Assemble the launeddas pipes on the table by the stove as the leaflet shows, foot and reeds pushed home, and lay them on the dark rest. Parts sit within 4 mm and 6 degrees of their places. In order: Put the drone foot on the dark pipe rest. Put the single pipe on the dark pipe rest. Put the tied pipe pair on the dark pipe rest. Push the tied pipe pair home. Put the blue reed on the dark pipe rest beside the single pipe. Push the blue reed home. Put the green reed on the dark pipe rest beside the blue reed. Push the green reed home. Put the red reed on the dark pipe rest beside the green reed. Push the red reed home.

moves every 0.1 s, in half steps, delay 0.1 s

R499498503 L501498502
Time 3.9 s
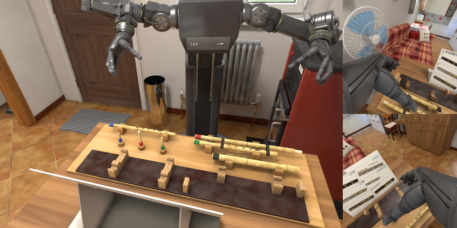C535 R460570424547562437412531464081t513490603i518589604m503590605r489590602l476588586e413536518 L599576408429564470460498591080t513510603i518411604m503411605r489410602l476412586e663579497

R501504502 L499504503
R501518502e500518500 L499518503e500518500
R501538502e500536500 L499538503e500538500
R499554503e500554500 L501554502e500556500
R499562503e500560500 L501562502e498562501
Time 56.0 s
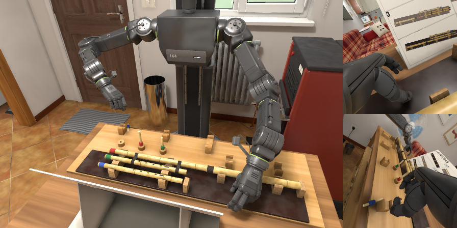C535 R442630445511598486577483438013t514521590i514556591m506536562r492534556l482533550e392591533 L540650351461592499527513596051t513493605i520429605m505429605r492466555l482467550e587610444

R513512507492454515500e504510473
R513510507492454515500e505510470
R513510507494454514500e507516470
R510512506493454513500 Lt499501500
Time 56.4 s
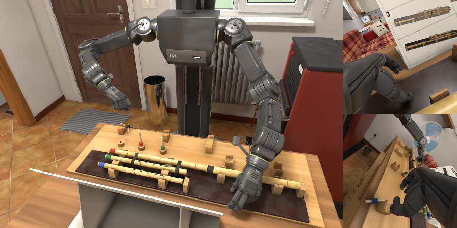C535 R443632445506598484591488461013t514522591i514557591m506536562r492534556l482533550e393593529 L540650351461592499527513596051t513493605i520429605m505429605r492466555l482467550e587610444

R510514506495456512500
R507516505495460512500
R507518505496464511500
R504522503496468509500
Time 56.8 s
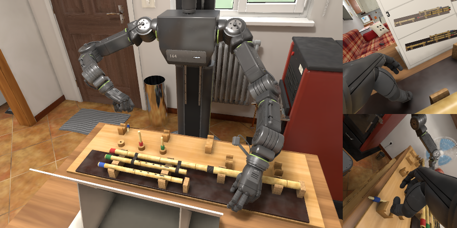C535 R445635446504598482599493486013t514522591i514557591m506536562r492534556l482533550e394596524 L540649351461592499527513596051t513493605i520429605m505429605r492466555l482467550e587610444

R504524503496470509500
R501526502496472509500
R501528502496472509500
R501526502497476508500
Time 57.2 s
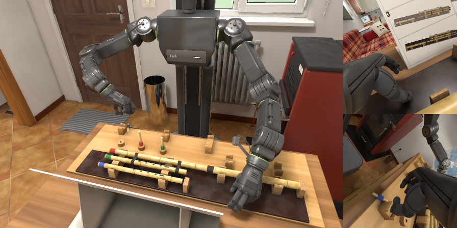C535 R445640446503598480600498502013t514522591i514557591m506536562r492534556l482533550e395598522 L540649351461592499527513596051t513493605i520429605m505429605r492466555l482467550e587610444

R501520502496480506500
R503512501
R501506502499494503500
R501502502 Lt500501499
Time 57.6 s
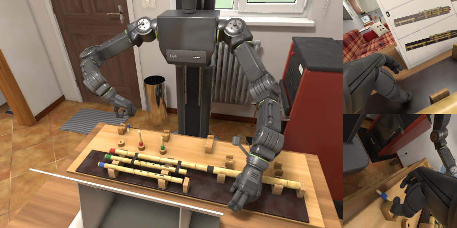C535 R445642446502598479600500508013t514522591i514557591m506536562r492534556l482533550e396600520 L540649351461592499527513596051t513493605i520429605m505429605r492466555l482467550e587610444

hold
hold
hold
R502514504
R501528506500498500500 Lt499501501
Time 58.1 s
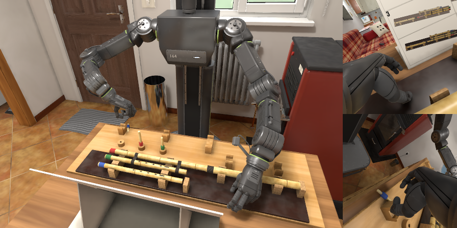C535 R445642446502598479600500509013t514522591i514557591m506536562r492534556l482533550e396600520 L540650351461592499527513596052t513493604i520429605m505429605r492466555l482467550e587610444

R502542508
R502546508
R502546504
R502542499
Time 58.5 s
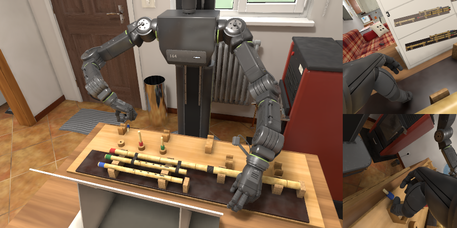C535 R445650447502598479600500510013t514522591i514557591m506536562r492534556l482533550e397602521 L540649351461592499527513596051t513493605i520429605m505429605r492466555l482467550e587610444

R502540495
R501534493
R502524495
hold
